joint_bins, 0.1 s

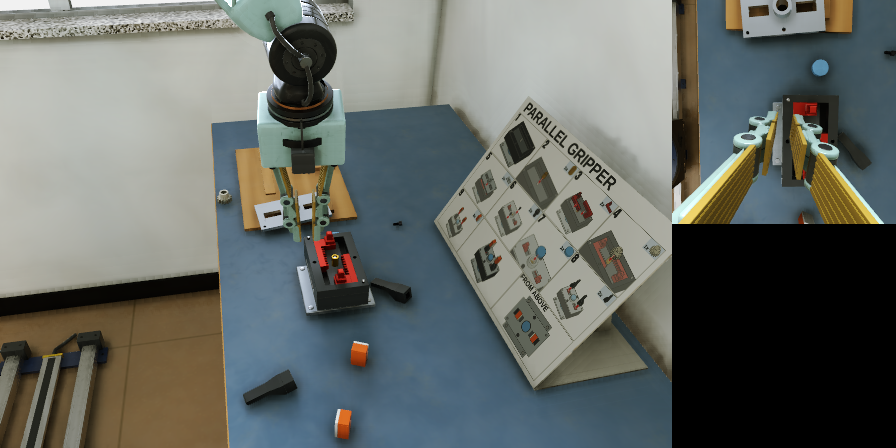R joints -16 34 109 16 34 -80, 738 250 125, 4 17 -98, 99 -13 2, 19. Torso joints 22. Camera 628 -513 710, 16 78 -60, 98 -20 1

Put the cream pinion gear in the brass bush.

120 127 131 127 123 144 49 128
